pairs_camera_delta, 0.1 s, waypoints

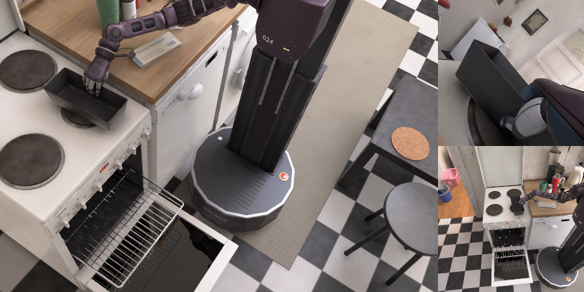R -405 -176 1402, -30 75 59, -20 55 -81, 0, tips 14 32 104, 18 42 105, 3 40 103, -10 38 102, -23 39 91. Camera 1801, 12 -53 -84

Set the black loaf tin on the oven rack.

position x=+1 y=-1 z=-1 rotation rx=-0.3 ry=-0.1 rz=+0.1 thumb thumb_x=+5 thumb_y=+38 thumb_z=-27 index index_x=-3 index_y=-25 index_z=-15 middle middle_x=+2 middle_y=-8 middle_z=-5 ring ring_x=+1 ring_y=-6 ring_z=-3 little little_x=+1 little_y=+0 little_z=+0
